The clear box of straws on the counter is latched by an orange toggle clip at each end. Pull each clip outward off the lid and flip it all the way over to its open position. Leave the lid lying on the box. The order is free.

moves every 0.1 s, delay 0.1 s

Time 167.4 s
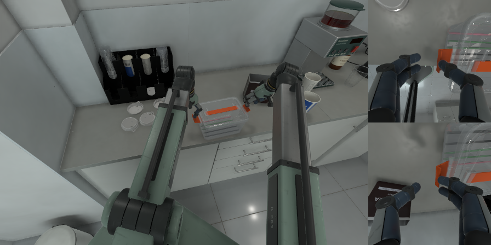C550 R586653405483594531404492473032t500474645i512522646m488525647e589598362 L508657385509600502597491524032t500524645i512476647m488476647e497600359

R507509502i500500501
R505507502
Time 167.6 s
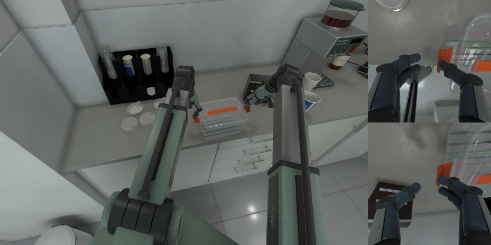C550 R588654406483594531404492473032t500474645i512523646m488525647e591600363 L508656385509600502597491524033t500526646i512476647m488476647e497600359

R502503501i500499500 L500502500
R498499500i500499500 L503499501
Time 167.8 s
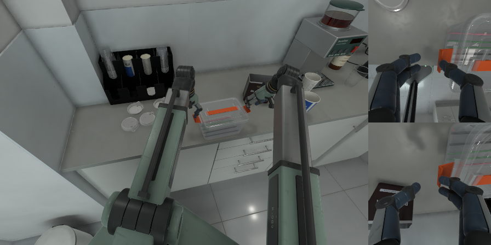C550 R588655406483593531404491473033t500474645i512525647m488525647e592601363 L508656385509600502597490524033t500526646i512476647m488476647e497600359

R494492499 L507491502
R494473499 L508473502
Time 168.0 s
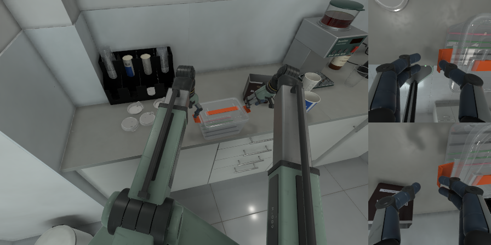C550 R588655406483594531404491473033t500474645i512524646m488525647e592600363 L508656385509600502597491524033t500525646i512476647m488476647e497600359

R495457499 L506457501
R497462499i500501500 L502462499t500501500
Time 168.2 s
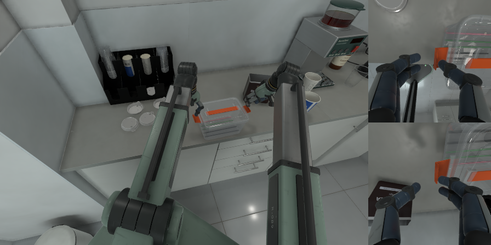C550 R587650405483594531404492473032t500474645i512524647m488525647e590598362 L510651385509600502597491524032t500525646i512476647m488476647e498597359

R498478499 L501479499
hold
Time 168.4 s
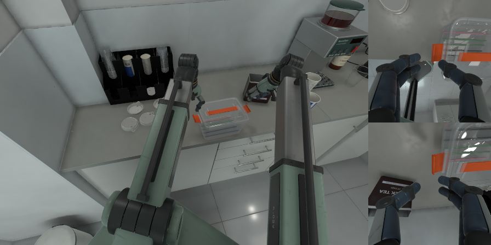C550 R586643405483594531404492473033t500474645i512524647m488525647e590591363 L510645385508600502597491524032t500525646i512476647m488476647e499591360

hold
hold
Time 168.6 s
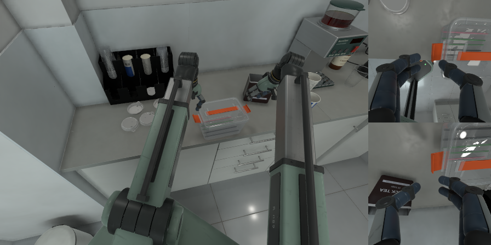C550 R586643405483594531404492473033t500474645i512524647m488525647e589590362 L510644385508600502597491524033t500526646i512476647m488476647e499590360

R500487497t500494500i500506500m500506500 L500486497t500505500i500495500m500495500
R498474494t500482500i500518500m500518500 L500473495t500517500i500483500m500483500
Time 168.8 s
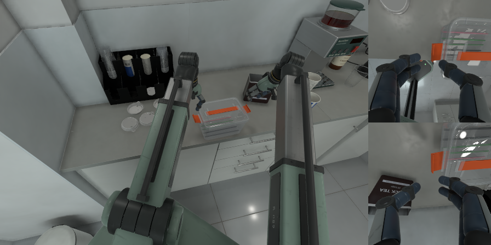C550 R586642405483594531404492473035t500473645i512525647m488526647e589589362 L510643385508600502597491524034t500527646i512475647m488475647e499589360

R495463487t500471500i500529500m500529500 L500463489t500528500i500472500m500472500
R492461480t500464500i500536500m500536500 L500462482t500535500i500465500m500465500
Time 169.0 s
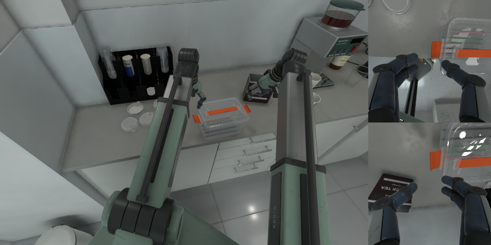C550 R586637404483594531404492473053t500464646i512534647m488534647e589587362 L510639384508600502597491524051t500535646i512467647m488467647e499587360

R490466475t500465500i500534500m500533500 L499466478502500499500t500535499i500468500m500468500
R490473475t500478499i500522499 L499473478503500499500t500523499i500480500m500480500
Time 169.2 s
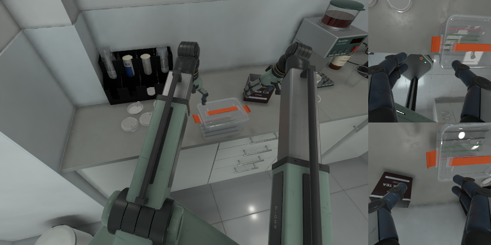C550 R584631400484594531404492473098t500441647i512557648m488557648e588581359 L510632381508600502597491524095t500557647i512445648m488445648e499581358

R493483482i500511499m500512499 L500483484t500511499i500486499m500486499
Rt500498499m500504499 Lt500504499
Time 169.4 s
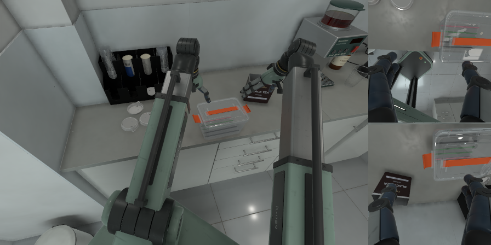C550 R583626396484593531404492473126t500426646i512572647m488572647e586577355 L510627377509599505597490524125t500573646i512431648m488431648e498578353

R499497497
Rt500499500i500501500
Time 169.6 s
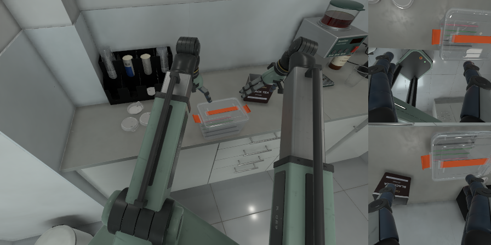C550 R582625395484594531404492473126t500426646i512574647m488574647e586575353 L510626376509599505597490523126t500574646i512426647m488426647e498576351

hold
hold
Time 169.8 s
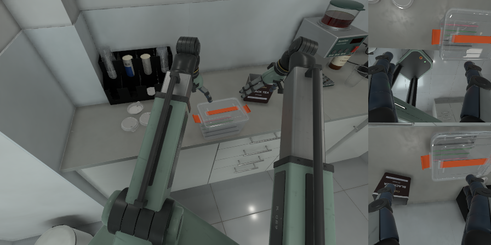C550 R582625395483594531404492473126t500425645i512574647m488574647e585575353 L510626376509599505597490523126t500575645i512425647m488425647e498576351

hold
hold
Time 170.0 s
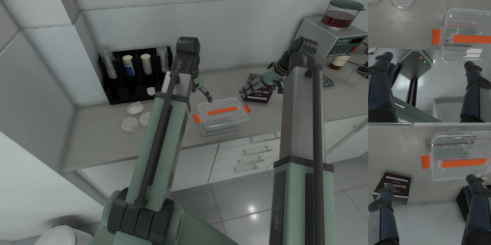C550 R582625395483594531404492473126t500425646i512574647m488574647e585575353 L510626376509599505597490523126t500576645i512425647m488425647e498576351

hold
hold
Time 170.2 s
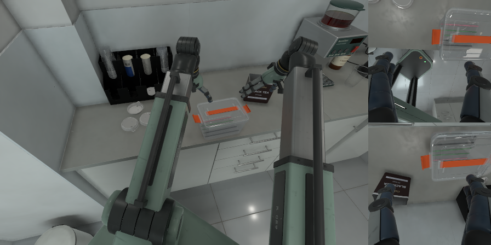C550 R582625395483594531404492473126t500425646i512574647m488574647e585575353 L510626376509599505597490523126t500576645i512425647m488425647e498576351

hold
hold
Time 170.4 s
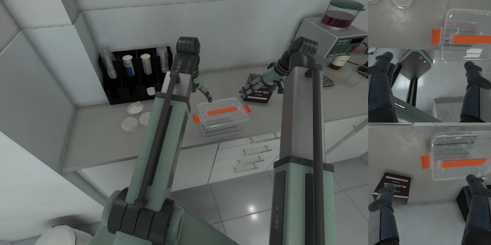C550 R582625395483594531404492473126t500425646i512574647m488574647e586575353 L510626376509599505597490524126t500576645i512425647m488425647e498576351

done
